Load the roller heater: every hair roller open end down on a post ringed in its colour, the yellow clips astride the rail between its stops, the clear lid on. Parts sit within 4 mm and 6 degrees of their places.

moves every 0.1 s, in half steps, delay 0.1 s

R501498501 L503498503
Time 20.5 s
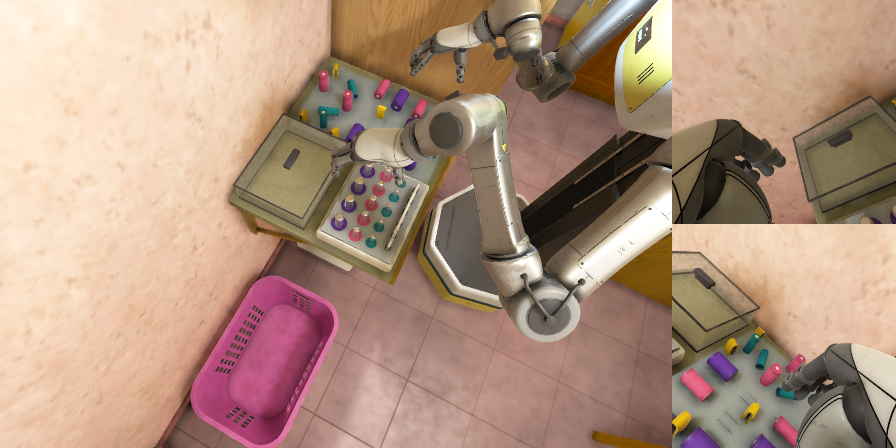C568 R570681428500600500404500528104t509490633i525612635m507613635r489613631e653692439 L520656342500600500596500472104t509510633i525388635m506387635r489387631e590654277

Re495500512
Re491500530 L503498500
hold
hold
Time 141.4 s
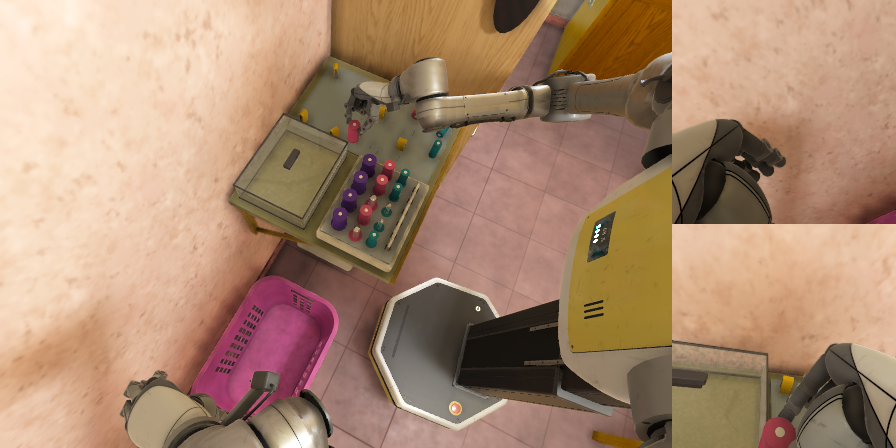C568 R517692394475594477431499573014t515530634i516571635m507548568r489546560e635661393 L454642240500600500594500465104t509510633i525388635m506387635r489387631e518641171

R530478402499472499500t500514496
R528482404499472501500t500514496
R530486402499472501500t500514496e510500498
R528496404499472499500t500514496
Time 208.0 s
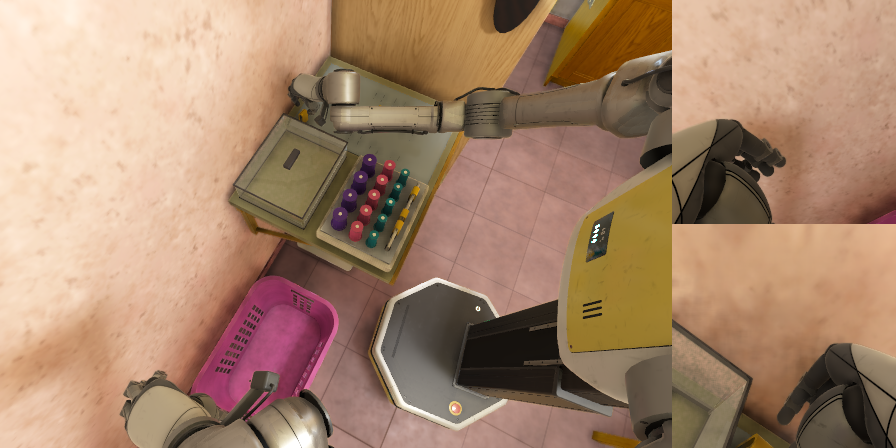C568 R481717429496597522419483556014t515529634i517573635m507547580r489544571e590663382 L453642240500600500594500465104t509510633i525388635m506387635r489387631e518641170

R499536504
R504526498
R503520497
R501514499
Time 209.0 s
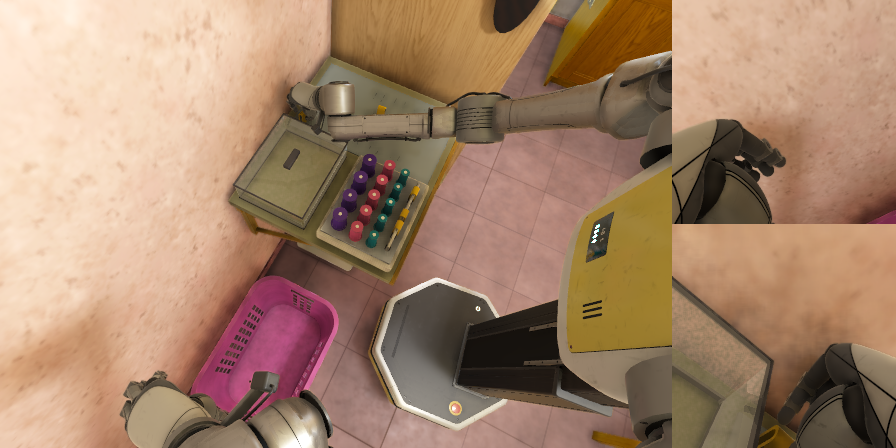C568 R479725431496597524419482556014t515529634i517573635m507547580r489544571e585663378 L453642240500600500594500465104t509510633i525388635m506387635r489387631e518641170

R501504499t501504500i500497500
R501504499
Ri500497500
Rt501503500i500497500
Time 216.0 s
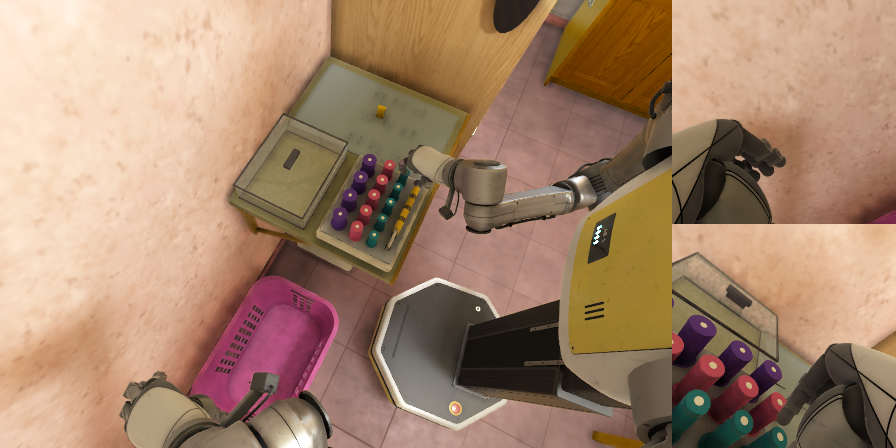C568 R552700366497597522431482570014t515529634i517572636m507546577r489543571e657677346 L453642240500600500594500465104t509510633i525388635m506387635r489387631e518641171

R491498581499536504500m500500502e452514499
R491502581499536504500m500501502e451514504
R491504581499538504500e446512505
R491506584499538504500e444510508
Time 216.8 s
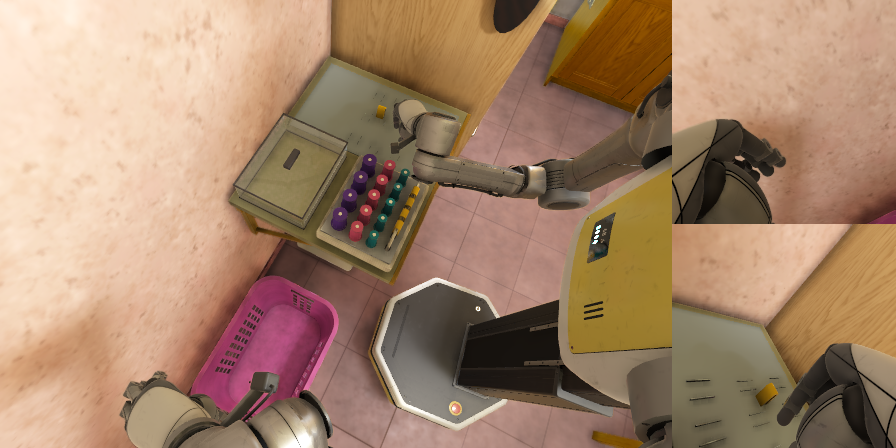C568 R547703401503598517479484597014t515529634i517572636m507547580r489543571e635682349 L453642240500600500594500465104t509510633i525388635m506387635r489387631e518641171

R491516581500536503500
R491520581500536503500
R491522578499536504500
R492526574499536504500
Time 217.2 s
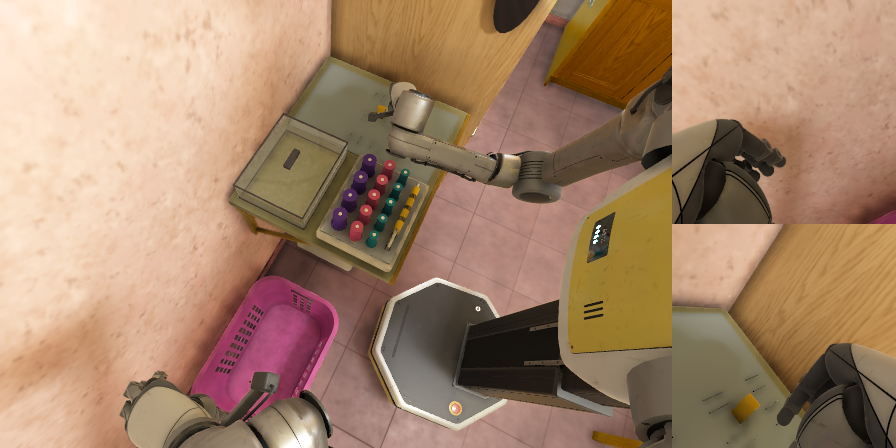C568 R545707418505599514507485599014t515529634i517572636m507547580r489543571e622681353 L453642240500600500594500465104t509510633i525388635m506387635r489387631e518641171

R493530572499538504500
R493536567499538504500e439484531
R494542557499534504500
R497544538499530504500
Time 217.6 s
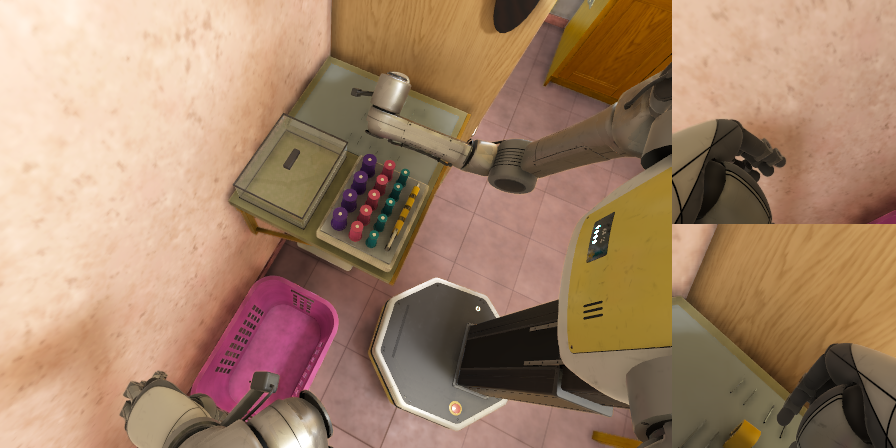C568 R543714433505599511535488593014t515529634i517572636m507547580r489543571e608679359 L453642240500600500594500465104t509510633i525388635m506387635r489387631e518641171

R501542520499524501500
R502532507500512500500
R501524501501504501500
R503518500
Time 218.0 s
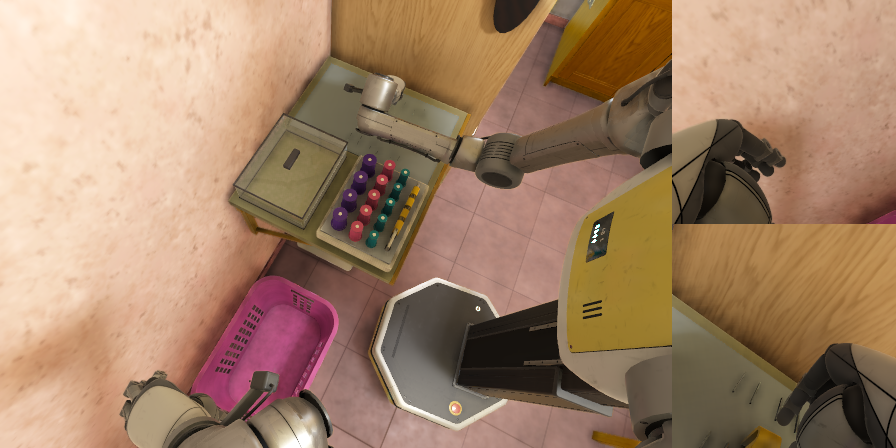C568 R542723437506599509548490587014t515529634i517572636m507547580r489543571e601676361 L453642240500600500594500465104t509510633i525388635m506387635r489387631e518641171

R503512500
R501506501
hold
hold
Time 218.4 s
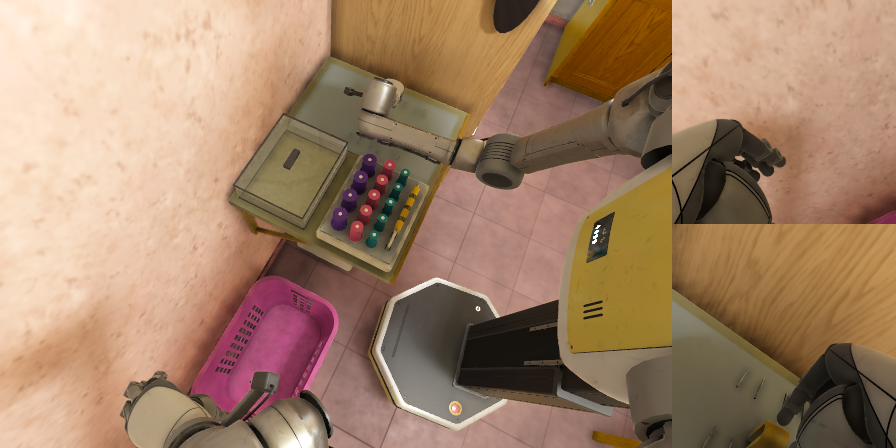C568 R542726437505599509548489587014t515529634i517572636m507547580r489543571e600677360 L453642240500600500594500465104t509510633i525388635m506387635r489387631e518641170

hold
R503500500t500501500i500498500
R501504499t501504500i500495500
R501504499i500495500
Rt500503501i500494500
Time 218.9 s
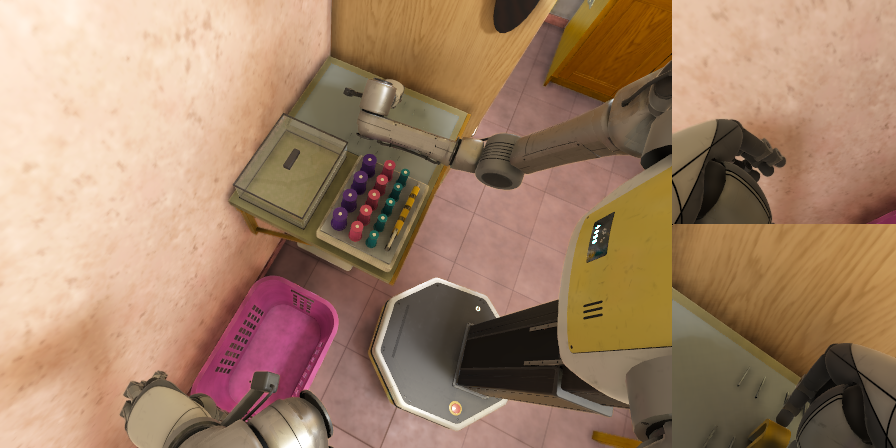C568 R542726437505599509548489587010t515532634i517569636m507547580r489543571e600676360 L453642240500600500594500465104t509510633i525388635m506387635r489387631e518641171

R503500500t500503501i500494500
Rt501504500i501494500
Rt500502499i500498499
Rt501507498i501493498m500500499
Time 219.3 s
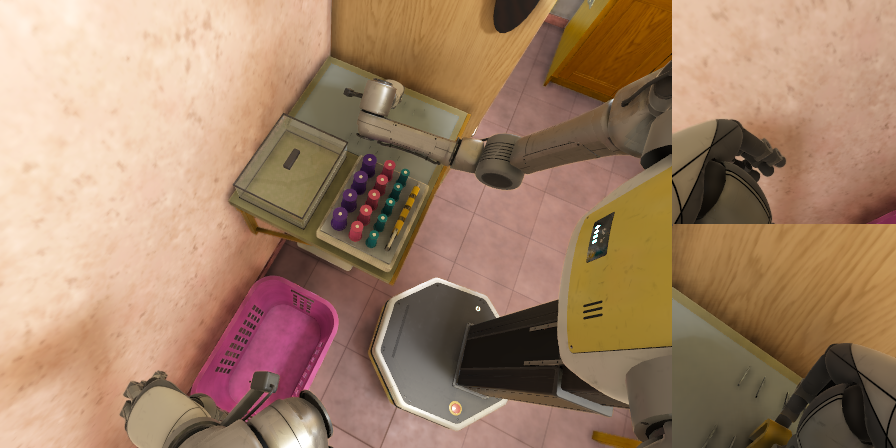C568 R542726437505599509548489587006t516534635i517564636m507547580r489543571e600677360 L453642240500600500594500465104t509510633i525388635m506387635r489387631e518641171

R501492499t501511497i502489496m500500496r500500497
R501482499500498500500t501514496i502487495
R503468497500492500500t501514496m500500497r500500497
R504458490500484500500t501515496i502488496m500500497r500500497
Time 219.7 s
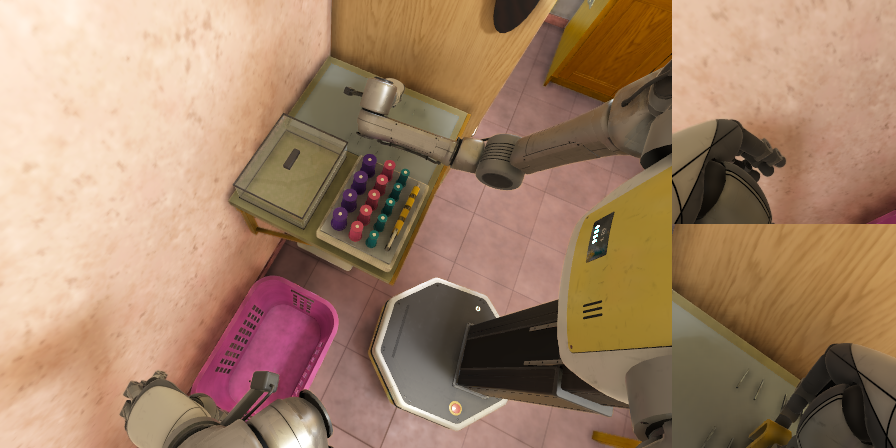C568 R542724437505599509547489588004t516534634i517563635m507547576r489543568e601677360 L453642240500600500594500465104t509510633i525388635m506387635r489387631e518641171

R502444472500476500500t501514496m500500497r500500497
R502434450500468500500t501514496m500500497r500500497e543512488
R503434432500464500500t501514496i502487496m500500497r500501497e550512481
R504440419500464500500t501514496m500500497r500501497e547512472
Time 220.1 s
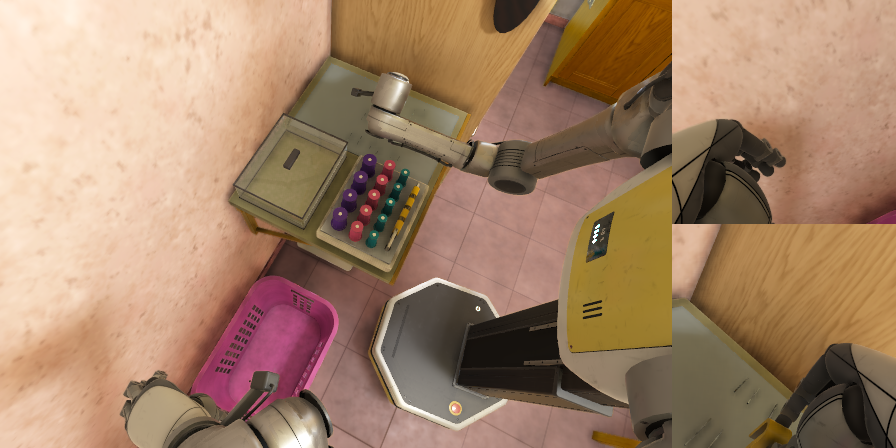C568 R542711429503599511528489595004t516535634i517563636m507548573r489544564e608679358 L453642240500600500594500465104t509510633i525388635m506387635r489387631e518641171

R502448409499462499500t501514496m500500497r500501497e552508485
R501456404497462500500t501514496m500500497r500501498e555504499
R503464402497464500500t501514496m500501497r500501499e549504491
R503470399499464499500t501514496r500502499e540506480
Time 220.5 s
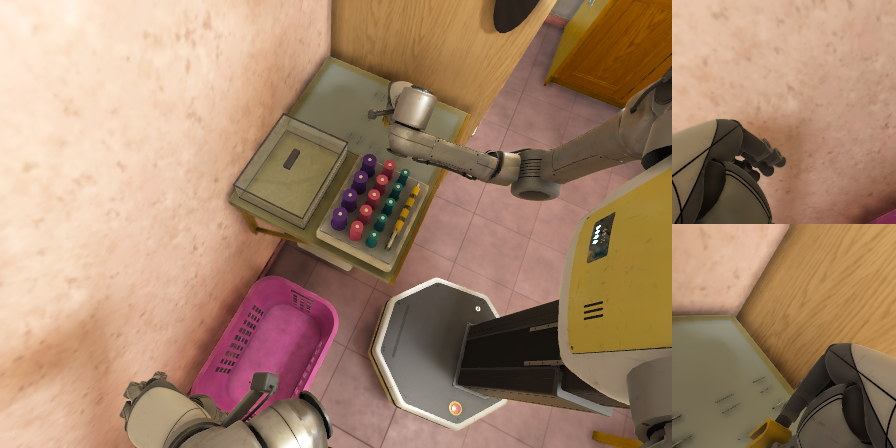C568 R542700409500599511500489599004t516535634i517563636m507548569r489545561e621681354 L453642240500600500594500465104t509510633i525388635m506387635r489387631e518641171

R501472398499462499500t501514496
R501476398497462500500t501514496
R501480398499464501500
R501482395499464501500e529500480
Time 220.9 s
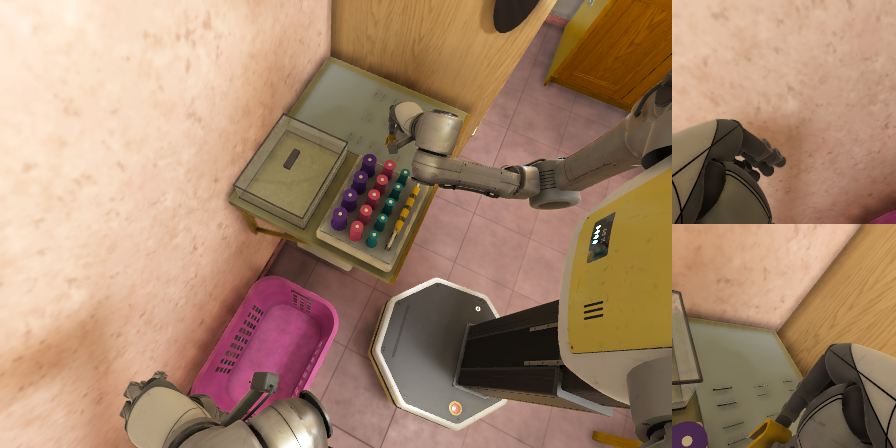C568 R542694386497599511472489595005t516535634i517563636m507549568r489547560e630682349 L453642240500600500594500465104t509510633i525388635m506387635r489387631e518641171

R501486395497462500500e526500486
R503490397499462499500e523500483
R503494397499462499500e522500482
R501498395497462500500e519498485
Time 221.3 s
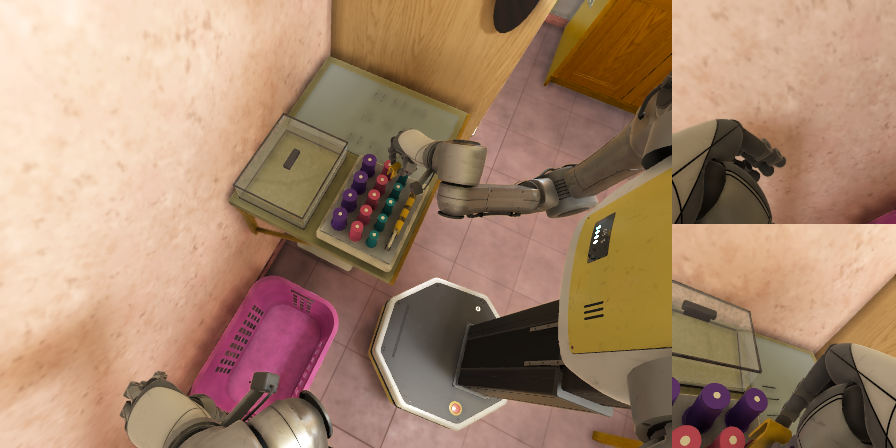C568 R542691363495599510447489584005t516535634i517563636m507549568r489547560e636682344 L453642240500600500594500465104t509510633i525388635m506387635r489387631e518641171

R501504395497462500500e518498489
R503510399497462500500e518498492
R500518405497460500500e518498498
R502526415497462500500
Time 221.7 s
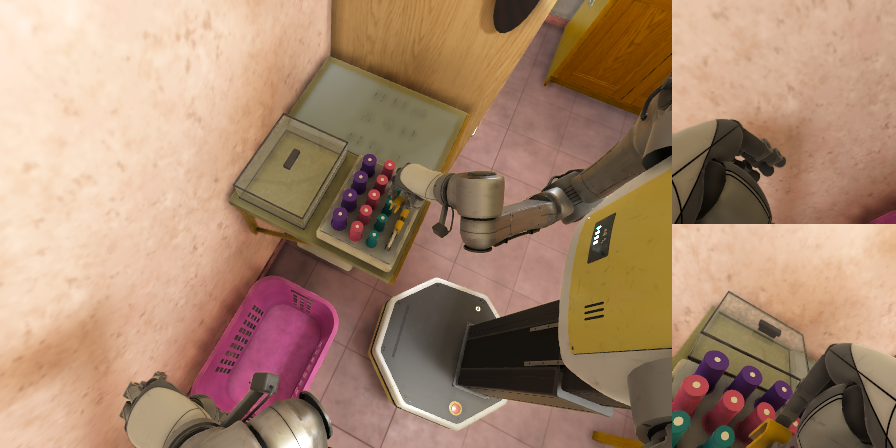C568 R541692341492599508425489566005t516535634i517563636m507549568r489547560e641682342 L453642240500600500594500465104t509510633i525388635m506387635r489387631e518641171

R503534438497466500500e526494502
R503540462499472501500
R503536481499482501500
R503528494
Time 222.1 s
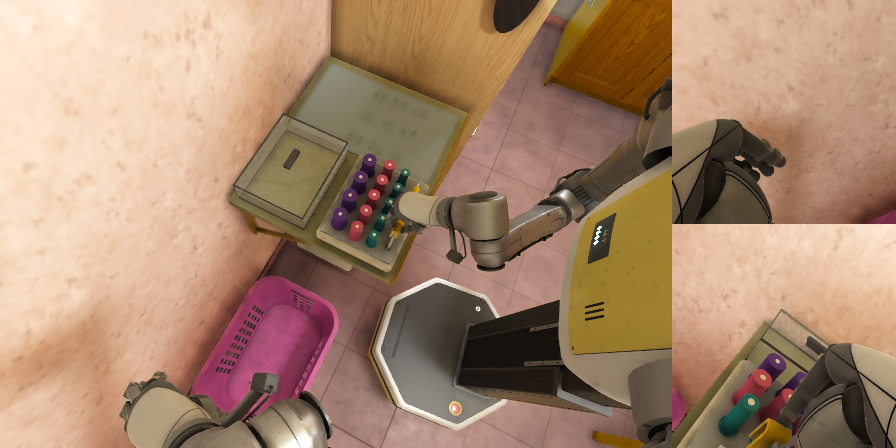C568 R541700328491599506412489547005t516535634i517563636m507549568r489547560e646680342 L453642240500600500594500465104t509510633i525388635m506387635r489387631e518641171

R503514500
R501504501
R501500501
hold
hold
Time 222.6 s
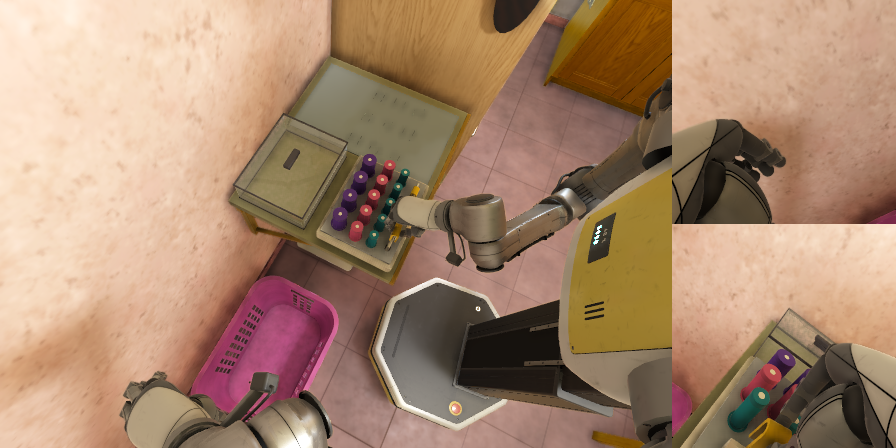C568 R541703328491599505411490545005t516535634i517563636m507549568r489547560e648680344 L453642240500600500594500465104t509510633i525388635m506387635r489387631e518641171

R503500503500508500500
R503500503500514500500
R503504503500512500500
R503508503500510500500
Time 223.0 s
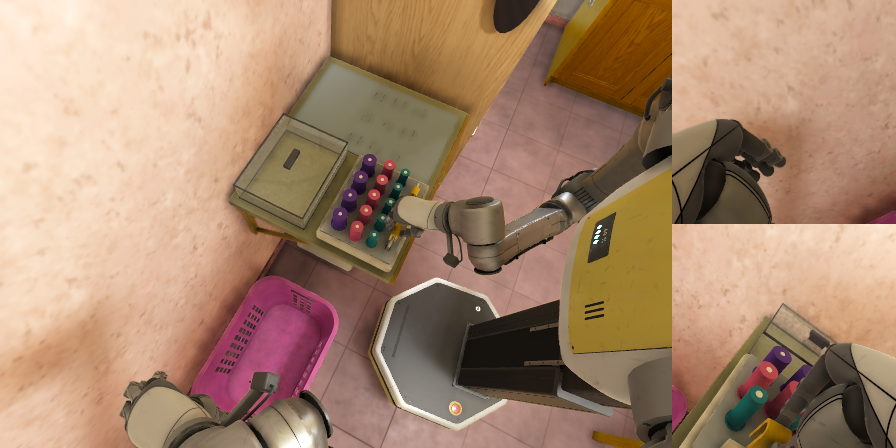C568 R541703328491599505415490551005t516535634i517563636m507549568r489547560e647680341 L453642240500600500594500465104t509510633i525388635m506387635r489387631e518641171

R503516503
R503524503
R503526503
R503528500
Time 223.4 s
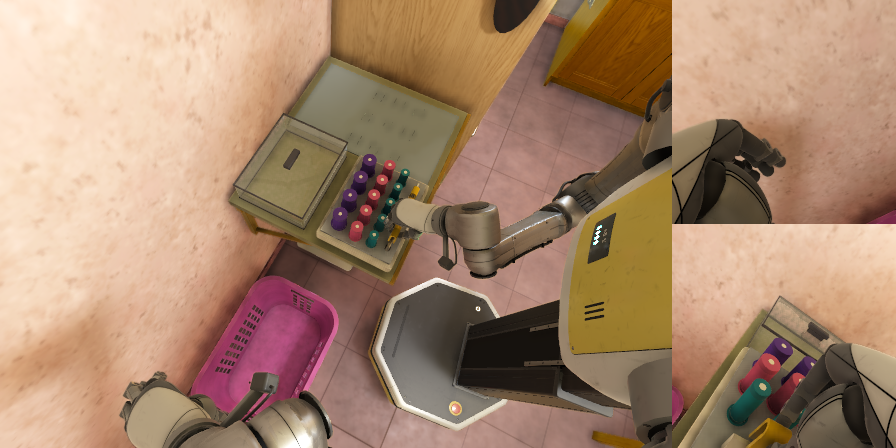C568 R542707329492599506416490554005t516535634i517563636m507549568r489547560e648680339 L453642240500600500594500465104t509510633i525388635m506387635r489387631e518641171

R503526500
R503524500e500500508
R501518501
R501512501
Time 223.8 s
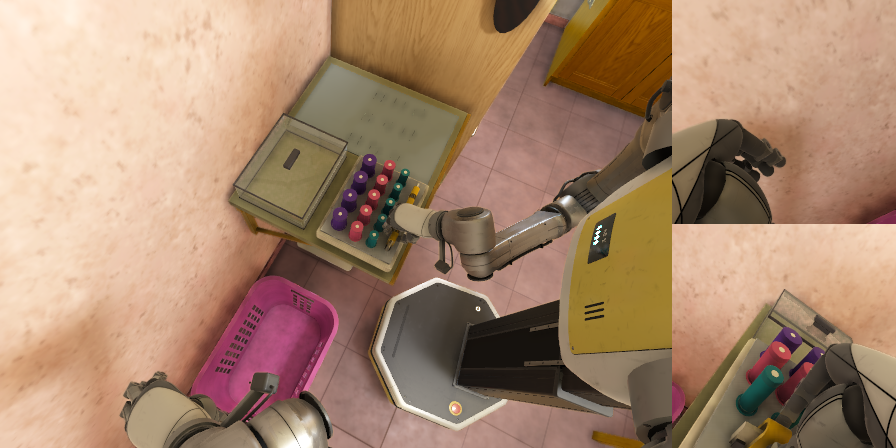C568 R542713329492599506416490554005t516535634i517563636m507549568r489547560e649680340 L453642240500600500594500465104t509510633i525388635m506387635r489387631e518641171

R501504501500500500500
hold
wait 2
R504500501t501507498i501493498
R504502501t500501500i500499500
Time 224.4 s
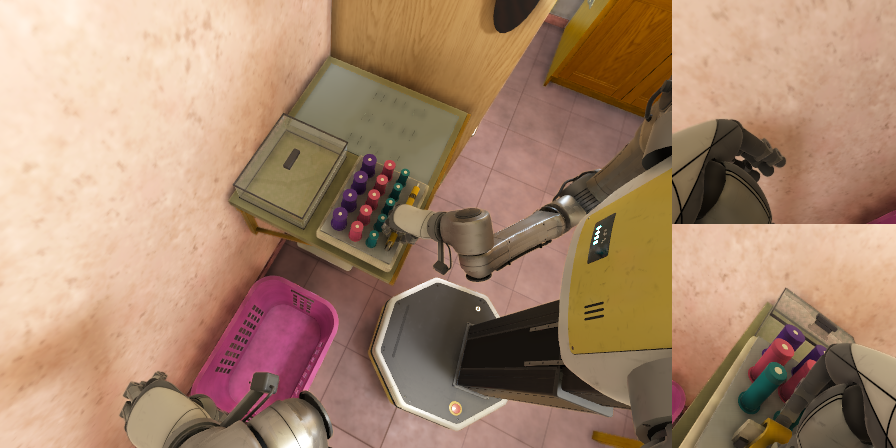C568 R541714329492599506416490554005t516535634i517563636m507549568r489547560e649680340 L453642240500600500594500465104t509510633i525388635m506387635r489387631e518641171

R506502500t500499500i500501500
R507498498
R504492498t500499500i500500499
R503484500t500498500i500500499
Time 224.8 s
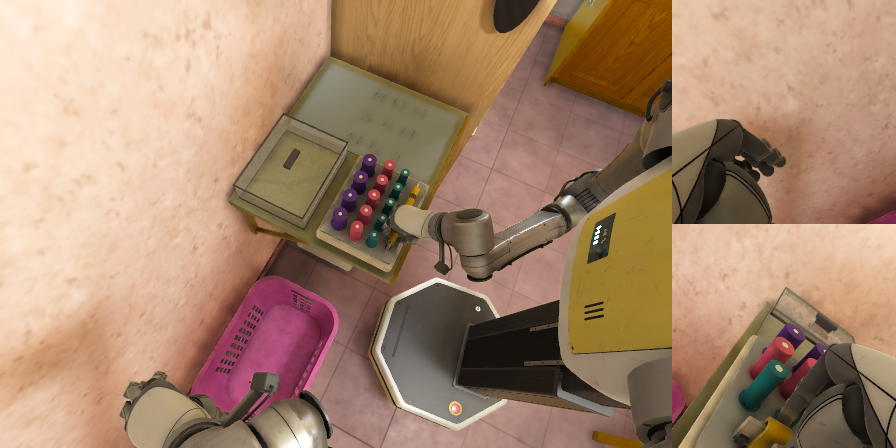C568 R542714328492599506416490554007t516534634i517566636m507549568r489547560e650680340 L453642240500600500594500465104t509510633i525388635m506387635r489387631e518641171

R503470500t499495500i499503499m500500501r500500501
R503456500t499493500i499509500m500500502r500498505
R501444501t499495500i499507500m500498507r500499505e481504497
R501438501t500498500m500499505r500499506e476506497
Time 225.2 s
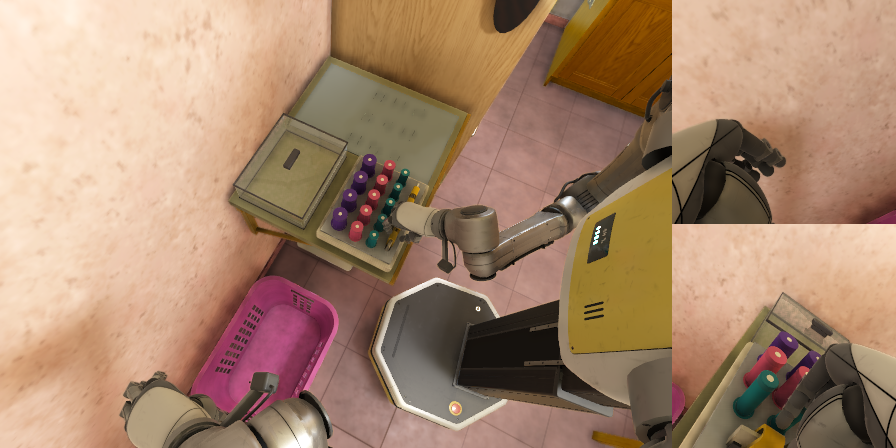C568 R542708328492599506416490554014t515529635i516571635m507549569r489546562e649680339 L453642240500600500594500465104t509510633i525388635m506387635r489387631e518641171

R503448503m500499507r500499505
R503464503i500499500m500500506r500498505
R501482501m499500505
hold
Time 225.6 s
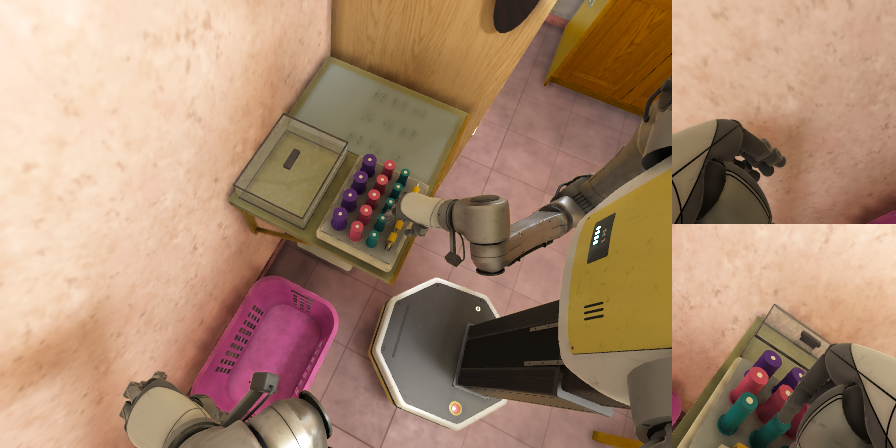C568 R542697328492599506416490554017t515527634i516575635m507547577r489544569e646681338 L453642240500600500594500465104t509510633i525388635m506387635r489387631e518641171

Rr500500501
Rm500500501
hold
Rt499496500i500505501m500500505
Rt497485502i502516502m499504522
Rt495473501i504528501m498526545
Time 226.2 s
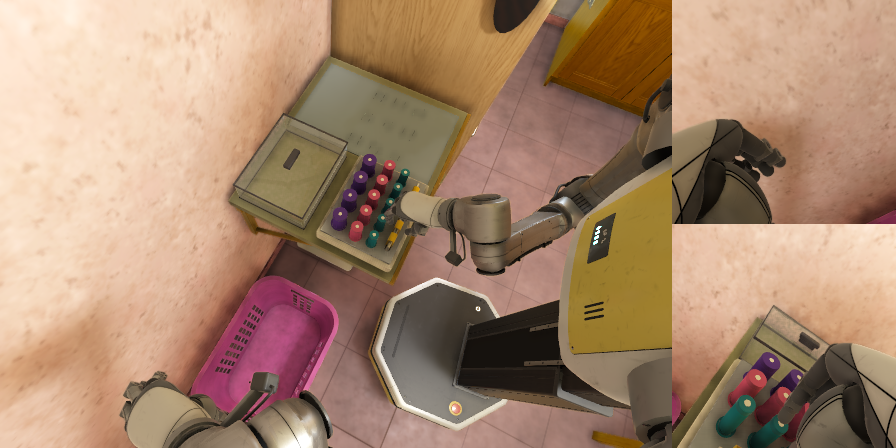C568 R542697328492599506416490554018t515526634i516576636m507546581r489544571e645681338 L453642240500600500594500465104t509510633i525388635m506387635r489387631e518641171

Rt495470498i508529498m498550546
Rt497479496i507520497m501559528
Rm502536508
Rm502518501
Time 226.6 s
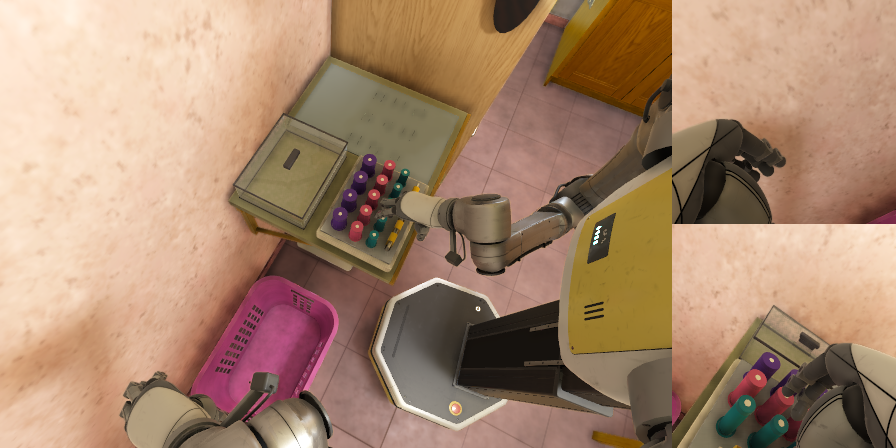C568 R542697328492599506416490554091t509494634i524609636m505595635r489544571e645681338 L453642240500600500594500465104t509510633i525388635m506387635r489387631e518641171

Rt500498500i501501500
hold
R501498501t501506501i500496501m500498500
R496498507t502510501i500492501m500493500
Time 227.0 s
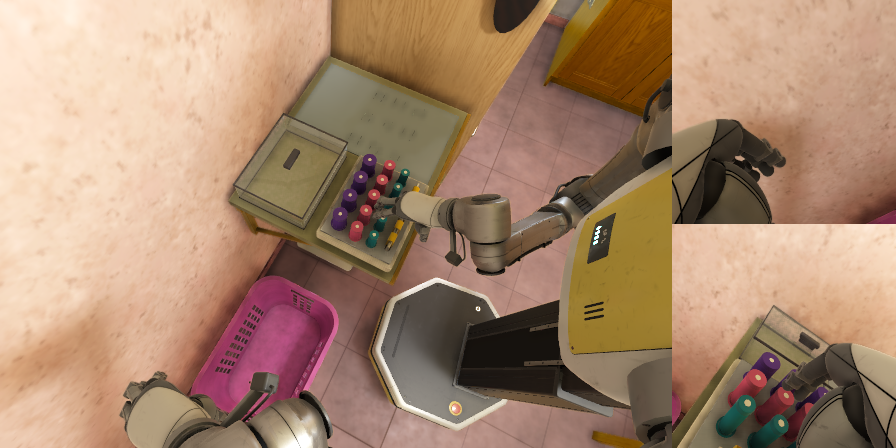C568 R542697328492599506416490554104t509489633i526613635m507612636r489544571e645681338 L453642240500600500594500465104t509510633i525388635m506387635r489387631e518641171

R488498513t502512500i500490500m500490499
R478498521t502511500i500490500m500490500
R469498528499498499500t502510500i500490500m500490500
R451498542t502510500i500490500m500490500e446504532
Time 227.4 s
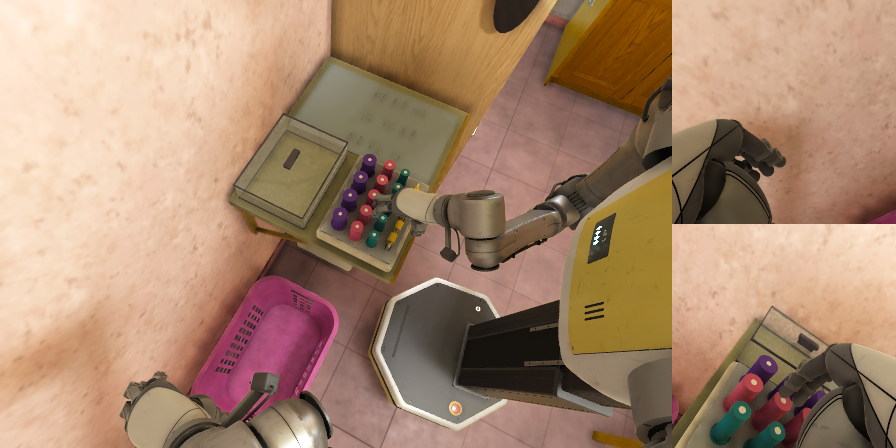C568 R539697331492600506416490554081t511503634i525601636m507602635r489544571e642682339 L453642240500600500594500465104t509510633i525388635m506387635r489387631e518641171

R436500552499498499500t502510500i500490500m500489500
R428500561499496499500t502511500i500490500m500489500
R425498564499496499500t502510500i500490500m500489500
R425498564499498499500t501509501i500490500m500490500
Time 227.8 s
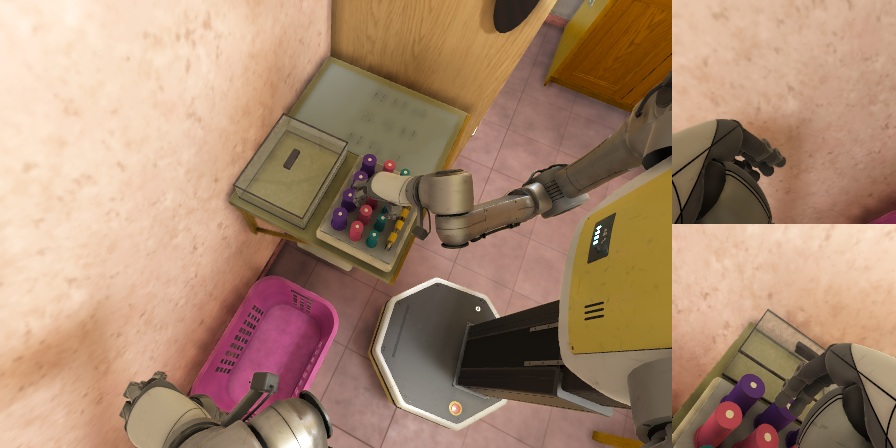C568 R525697342494600504415492552055t513516634i525587636m507588635r489544571e629682346 L453642240500600500594500465104t509510633i525388635m506387635r489387631e518641171

R425500561499498499500t500503501i500494500m500495500e428488546
R423500563499496499500t500502500i500495500m500495500e430484550
R424502566m500499500e433482544
R424504566500498500500t500506499i500496499m500497499r500500499
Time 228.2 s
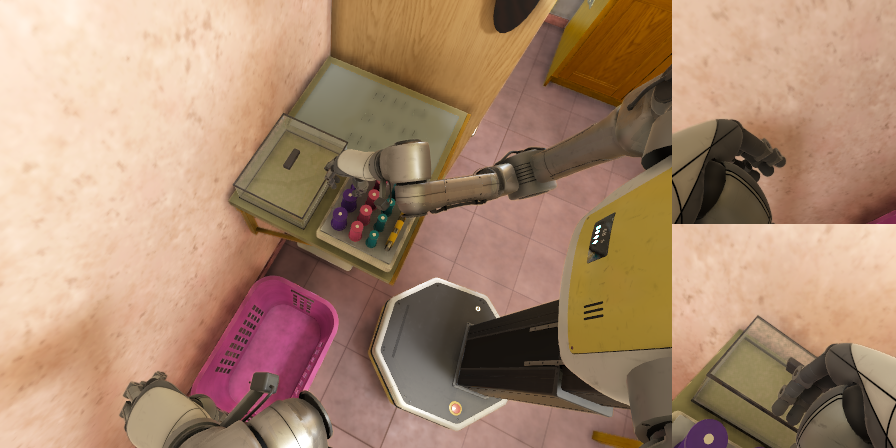C568 R508697355496600503413495550038t514523635i525577636m506578635r489544571e613680356 L453642240500600500594500465104t509510633i525388635m506387635r489387631e518641171

R425506564499496499500t500501500i500499500m500498500r500499500
R426510563499496499500t500502500i500498500r500499500
R426512563499498499500t500499500i500501500r500500501
R430518558499498499500r500501500
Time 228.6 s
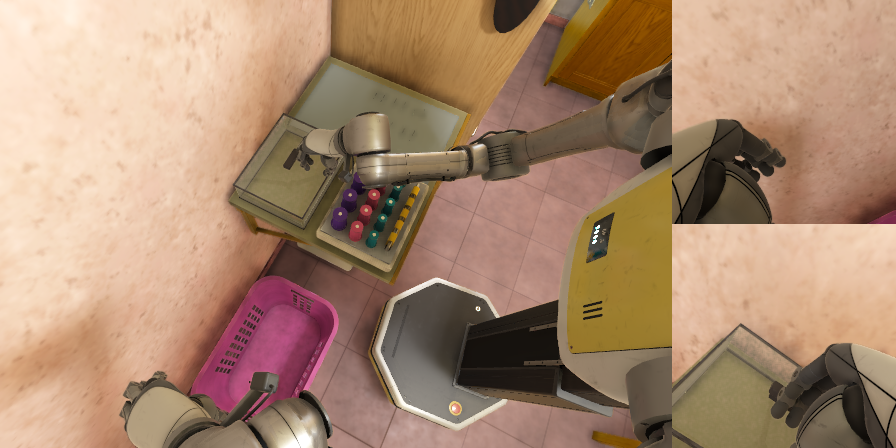C568 R491699369498600501412498548032t515526634i525575636m506576635r489543571e598675364 L453642240500600500594500465104t509510633i525388635m506387635r489387631e518641171

R440522551500496500500
R456524539
R473526527500498500500
R488526513
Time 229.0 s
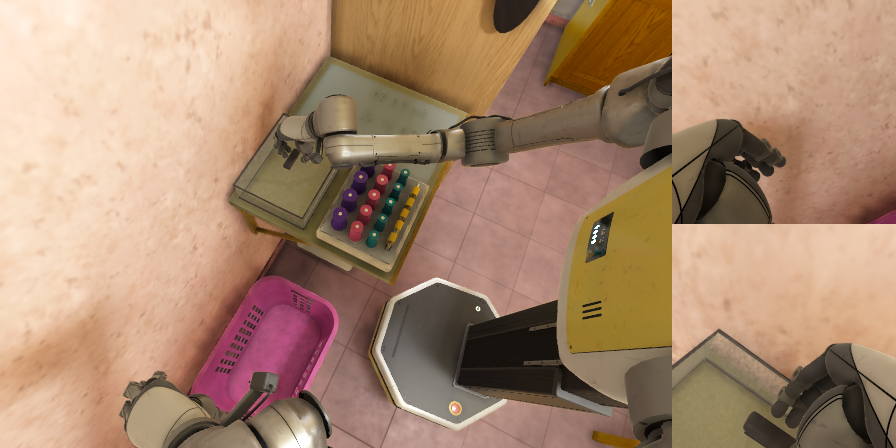C568 R477704380500600500411500546033t515526634i525575635m506576635r489544571e587669368 L453642240500600500594500465104t509510633i525388635m506387635r489387631e518641170

R496522504
R501518501
R503512500
hold
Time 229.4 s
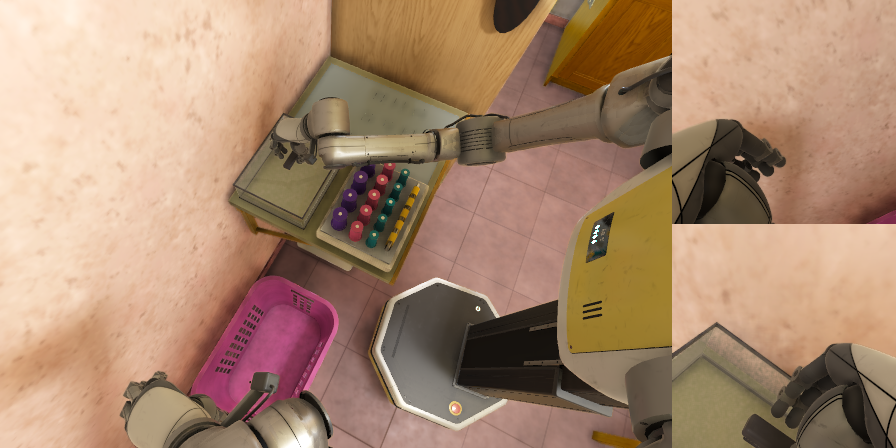C568 R475709382500600500411500546033t515526634i525575635m506575635r489544571e585668368 L453642240500600500594500465104t509510633i525388635m506387635r489387631e518641170

hold
hold
R501500501t500503500i500496500m500496500
R501504501t501504500i500495500m500495500
Rt501504500i500495500m500495500
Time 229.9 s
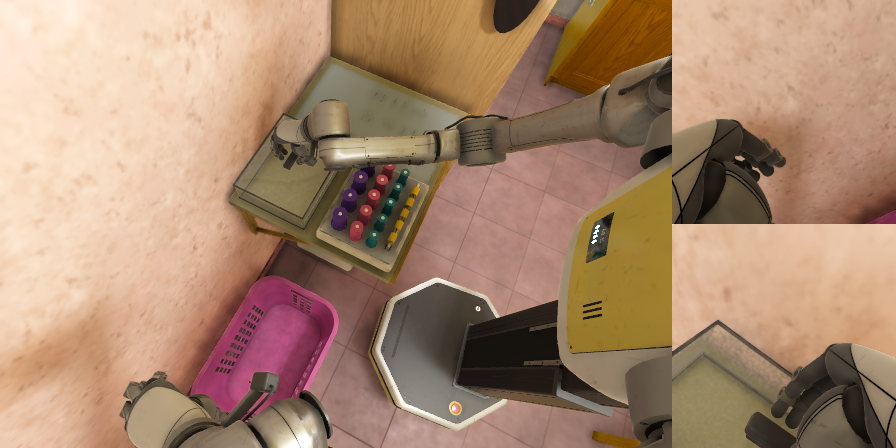C568 R475710382500600500411500546032t515527634i525574635m506574635r489544571e585669368 L453642240500600500594500465104t509510633i525388635m506387635r489387631e518641170

Rt501504500i500495500m500495500
Ri500495500m500495500
Rt500503500i500495500m500495500
Rt500499500i500495500m500495500
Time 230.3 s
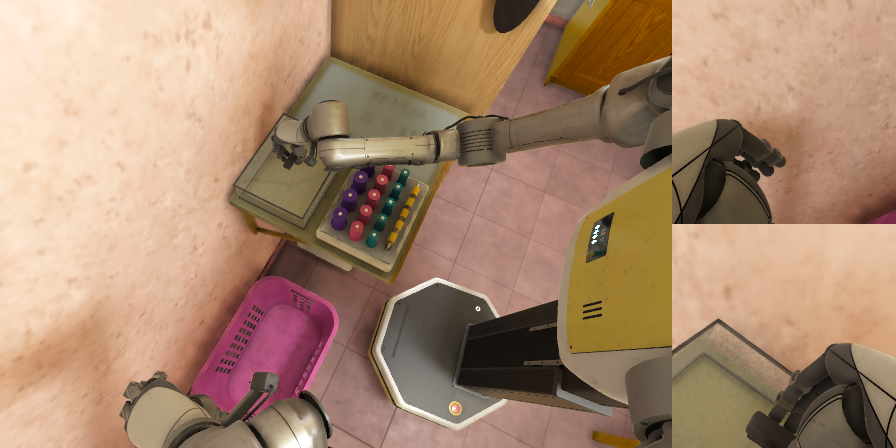C568 R475711382500600500411500546020t515531634i525567635m506567635r489544571e585669368 L453642240500600500594500465104t509510633i525388635m506387635r489387631e518641170

Ri500495500m500497500
Rt501509498i499496499m500496498r500500499
Rt502521494i499494497m500494496r500500497
Rt503528491i498491496m500490495r500500497
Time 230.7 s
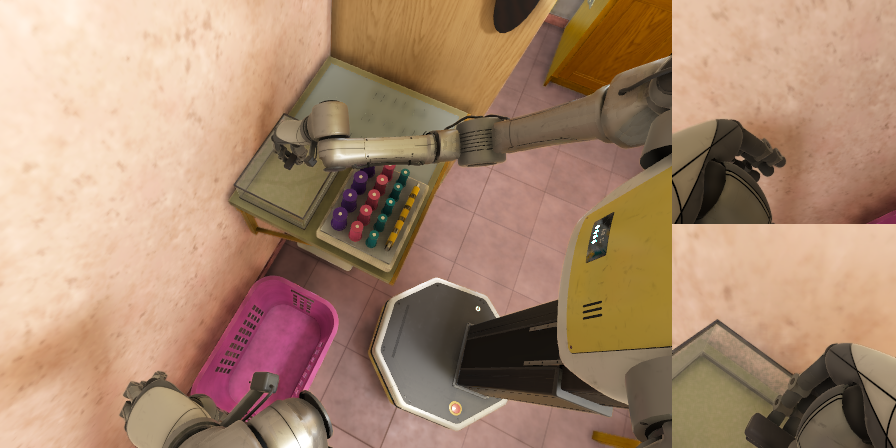C568 R475711382500600500411500546017t515530634i526563636m506564635r489544571e585669368 L453642240500600500594500465104t509510633i525388635m506387635r489387631e518641170

Rt503525491i498489496r500500497
R503492500t502524491i498487495m499488494r500500497e496494510
R504486501t502524491r500500497e496492510
R503478503t502524491r500500497
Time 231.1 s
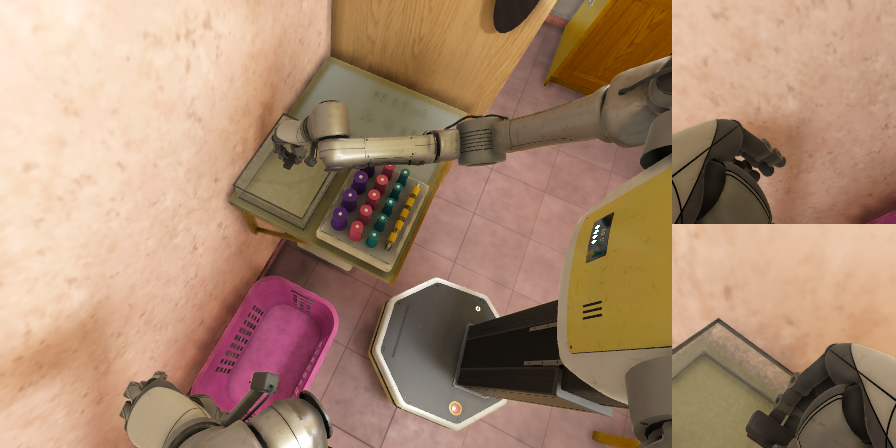C568 R475711382500600500411500546014t516534634i526564635m507565635r489544567e586668368 L453642240500600500594500465104t509510633i525388635m506387635r489387631e518641170

R503472503t502524492m499488495r500501497
R501458501t502524492r500501497
R503444500t502524491r500501497
R508428497t502524491r500501498
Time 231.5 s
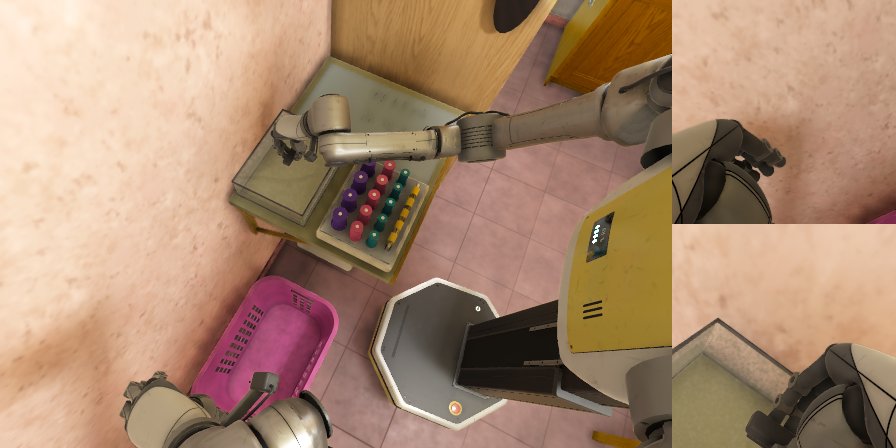C568 R475705382500600500411500546014t516534634i526564635m507564635r489545563e585667370 L453642240500600500594500465104t509510633i525388635m506387635r489387631e519641170

R517418494t502524491
R526416489t502524491r500501499
R537420483t502524491
R550430475499498499500t502524491
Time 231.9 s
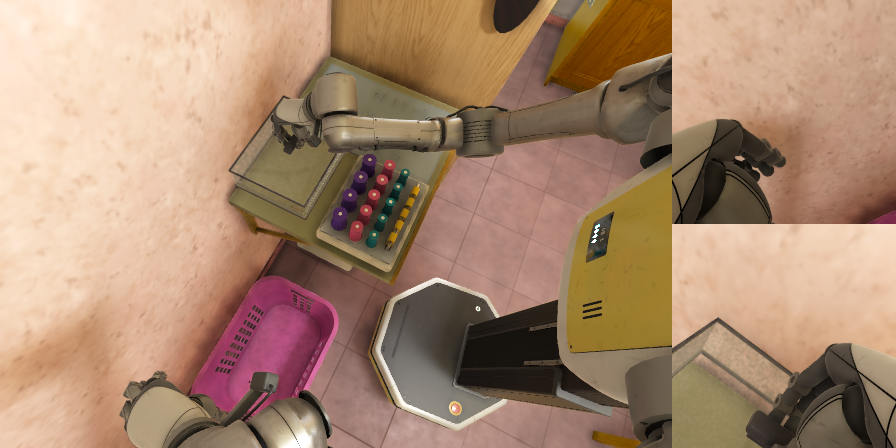C568 R478688381499600500411499546014t516534634i526564635m507564635r489546561e585666372 L453642240500600500594500465104t509510633i525388635m506387635r489387631e519641170

R560442471t502524491e519506506
R568456467t502524491e526512502
R575466466t502524491e532516494
R578478463t502524491e538520488
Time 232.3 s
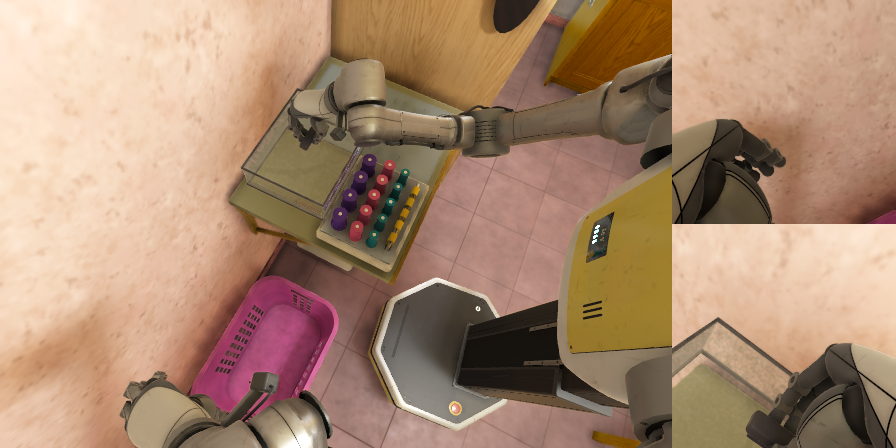C568 R490676374499600500411499545014t516534634i526564635m507564635r489546560e590668373 L453642240500600500594500465104t509510633i525388635m506387635r489387631e518641170

R579486461t502524491e543520485
R580496460t502524491e549522482
R580506460t502524491e553522481
R579516461t502524491e560522479
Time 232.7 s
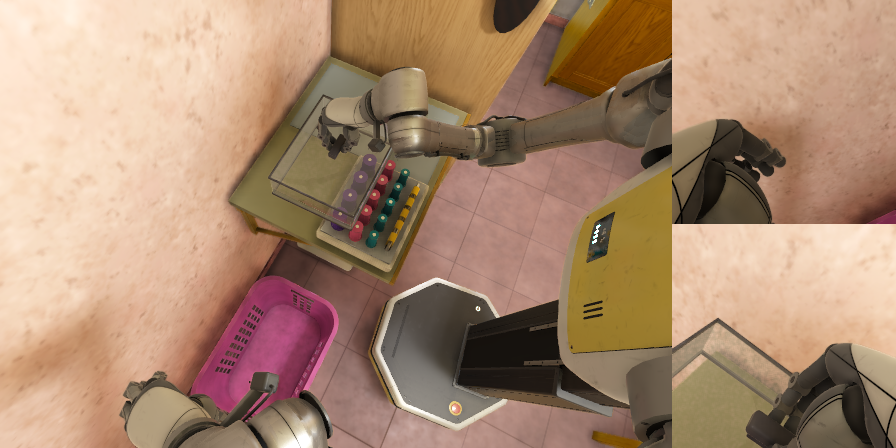C568 R507673366499600500411499545014t516534634i526564635m507564635r489546560e600673369 L453642240500600500594500465104t509510633i525388635m506387635r489387631e518641170

R578522463t502524491e567520477
R573532464t502524491e573518477
R568540467t502524491e575516477
R553544475t502524491e567510480
